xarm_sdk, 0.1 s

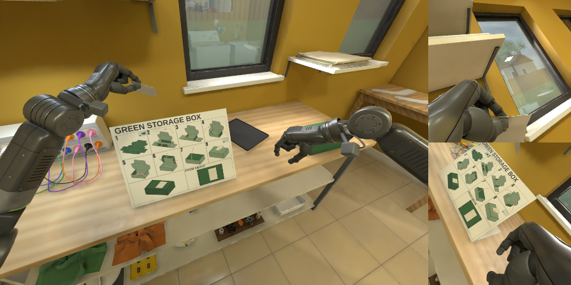R 489 -228 995, 10 14 -99, 57 81 17, 18, tips 15 24 125, 15 69 125, 6 43 74, -10 40 66, -21 39 60. L 611 245 1190, 79 -39 -47, -50 4 -87, 0, tips 15 -41 124, 17 -53 125, 6 -44 68, -10 -42 60, -22 -40 54. Base. Head 0 35. Camera 115 3 1358, 78 0 -63, 0 -100 0
right.set_servo_cartesian([489.2, -228.2, 994.9, 170.1, 0.2, 144.9])
right.set_gripper_position(156)
right.move_thumb(15.2, 23.7, 124.7)
right.move_index(14.9, 69.3, 125.5)
right.move_middle(6.3, 43.4, 74.1)
right.move_ring(-9.8, 40.4, 65.9)
right.move_little(-21.3, 39.1, 59.5)
left.set_servo_cartesian([611.4, 244.7, 1190.1, -118.7, -9.2, -111.2])
left.set_gripper_position(0)
left.move_thumb(15.4, -40.8, 123.8)
left.move_index(17.1, -52.6, 125.5)
left.move_middle(6.3, -43.8, 68.1)
left.move_ring(-10.4, -41.5, 59.9)
left.move_little(-21.8, -40.3, 54.3)
base.move(0.0, 0.0, 0.0)
head.move(0.1, 35.1)

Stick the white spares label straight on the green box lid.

right.set_servo_cartesian([489.6, -229.4, 994.5, 170.0, 0.1, 144.9])
right.set_gripper_position(159)
right.move_thumb(14.9, 23.7, 124.7)
right.move_index(14.7, 69.6, 125.5)
right.move_middle(6.2, 43.4, 74.2)
right.move_ring(-9.8, 40.5, 65.8)
right.move_little(-21.3, 39.1, 59.1)
left.set_servo_cartesian([611.8, 243.1, 1190.1, -118.8, -9.1, -111.2])
left.move_thumb(16.1, -43.9, 122.8)
left.move_index(17.5, -49.3, 124.4)
left.move_middle(6.3, -43.8, 68.2)
left.move_ring(-10.6, -41.8, 59.9)
left.move_little(-21.2, -40.8, 54.4)
base.move(3.0, -19.5, 0.4)
